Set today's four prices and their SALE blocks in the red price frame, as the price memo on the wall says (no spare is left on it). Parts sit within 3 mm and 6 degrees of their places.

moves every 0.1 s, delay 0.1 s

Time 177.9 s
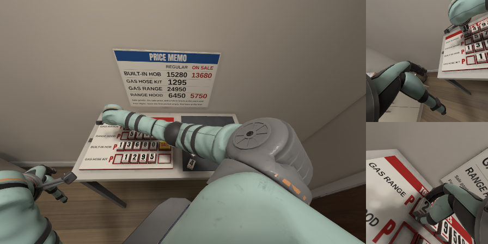C549 R427651372500600500497500600036t513514604i518563605m503563605e498600320 L417604278501600500573500431081t513510603i518411604m503410605e442620221 E453547

Rt500501500i500501500m500500499
Rt500499500m500501500
R500500499500500500500i500502500m500502500
Rt500498500i500502500m500503501
Rt500498500i500503500m500504501
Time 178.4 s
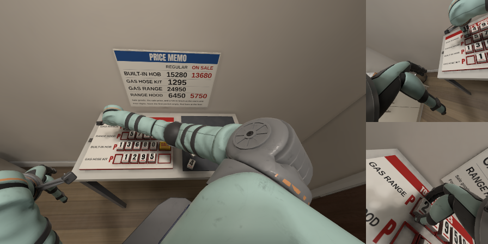C549 R427652372500600500497500600039t513512605i518565605m503564604e497600320 L417604278501600500573500431081t513510603i518411604m503410605e442620221 E453547

Rt500496500i500504500m500507501
Ri500504500m500508501
Rm500509501
Rt500499500m500502500
Rm500499500
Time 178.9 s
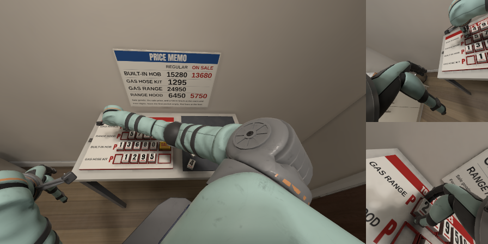C549 R427652372500600500497500600049t513509605i518569605m503572605e497600320 L417604278501600500573500431081t513510603i518411604m503410605e442620221 E453547

hold
R501494499m500498500
R501488499
R502480497t500494500i500506500m500505500
R504472494t500489500i500512500m500511500
R507468488t500484499i500516500m500516500e507505500
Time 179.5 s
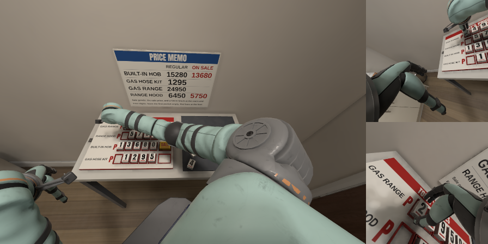C549 R428646371500600500497500600053t513506605i518572605m503572605e499601320 L417604278501600500573500431081t513510603i518411604m503410605e442620221 E453547

R510467481t500485499m500515500
R514468476i499507499
R517471472i500504499
R517476471e508513489
R516482472e507511490
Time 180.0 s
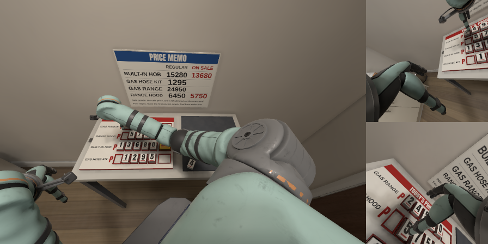C549 R434630360499600500497500600081t512490603i518587605m503589606e505609315 L417605278501600500573500431081t513510603i518411604m503410605e442620221 E453547

R514486476e503511486
R510490481
R506494487
R504497493
hold
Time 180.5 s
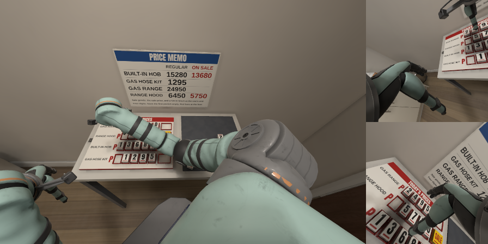C549 R440624350500600500497500600081t513490603i518589604m503589605e506613309 L417604278501600500573500431081t513510603i518411604m503410605e442620221 E453547

hold
R500498498
R500498498
hold
hold
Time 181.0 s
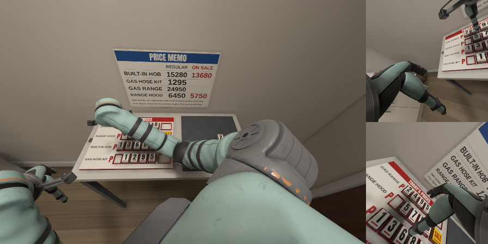C549 R440624350500600500497500600081t513490603i518589604m503589605e506613309 L417604278501600500573500431081t513510603i518411604m503410605e442620221 E453547

hold
hold
hold
hold
hold
